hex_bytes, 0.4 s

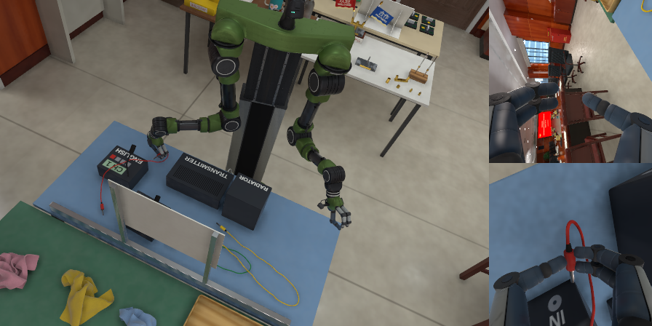R -202 1586 1227, 20 96 -19, 72 -28 -64, 8, tips 0 -13 128, 12 12 130, -12 12 130. L 645 1344 741, 28 26 -93, -8 97 25, 32, tips 0 25 130, 12 -24 131, -12 -24 130. Base. Camera 1631, 13 78 61, 99 -16 0

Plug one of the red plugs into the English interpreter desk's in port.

73D68281C780887642FFF800800800800800800800800800800800800800800800BF8800800800800800800800800800800800800
